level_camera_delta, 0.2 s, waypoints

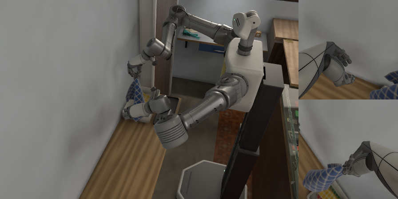R -73 932 1270, -2 99 15, -100 -1 -7, 0, tips 17 42 136, 24 53 135, 8 53 136, -12 51 131. L -84 1014 1058, -23 76 61, 94 0 35, 36, tips 14 -25 134, 24 -77 136, 6 -77 135, -12 -77 131. Base. Camera 1371, 1 66 75, 100 -1 0

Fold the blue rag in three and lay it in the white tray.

R499487508530489504500t504533486i497485493m498490495 L517520513520500508501t500501500i500500500m500500501r500500500 B500500500
